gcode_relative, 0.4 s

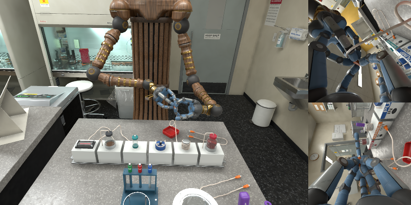R 597 173 235, 76 63 -18, -58 51 -64, 7, tips 0 -12 179, 13 0 180, 1 14 179, -13 0 180. L 625 178 230, 11 -99 10, -6 -11 -99, 6, tips 0 12 162, 116 0 177, 0 -13 162, -116 0 177. Base. Camera 1659 66 812, -88 -2 -47, -3 100 2

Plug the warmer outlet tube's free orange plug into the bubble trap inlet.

T1 G91 G1 X0.3 Y-0.9 Z0.1 A0.0 B0.0 C0.0 S0.0
T1 M100 (thumb) 0.0 3.0 -2.3
T1 M100 (index) -3.7 0.3 -3.1
T1 M100 (middle) 0.1 -3.4 -2.5
T1 M100 (ring) 4.0 0.1 -3.2
T2 G91 G1 X0.0 Y0.0 Z0.0 A0.0 B0.0 C0.0 S7.4
T2 M100 (thumb) 0.0 9.9 6.9
T2 M100 (middle) 0.5 -13.2 8.3
